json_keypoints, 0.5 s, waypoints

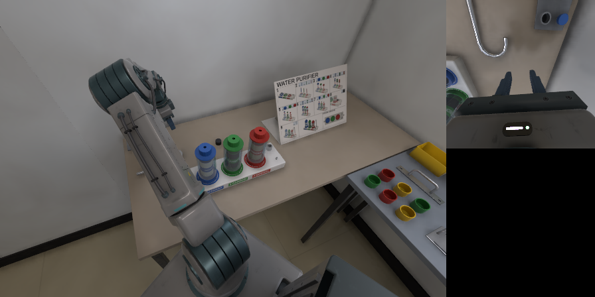R 585 -316 977, -7 -15 -99, 93 -37 -1, 38. Base. Head -52 49. Camera -29 88 1609, 40 -52 -75, -79 -61 0
{"arm": {"points": [593.3, -298.3, 1095.7, 558.3, -305.4, 977.5, 612.5, -326.9, 977.1]}, "base": [0.0, 0.0, 0.000], "head": [-0.910, 0.855]}

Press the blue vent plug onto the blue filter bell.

{"arm": {"points": [678.0, -261.5, 1055.3, 654.3, -291.9, 938.0, 711.0, -278.3, 937.5]}, "head": [-0.908, 0.855]}
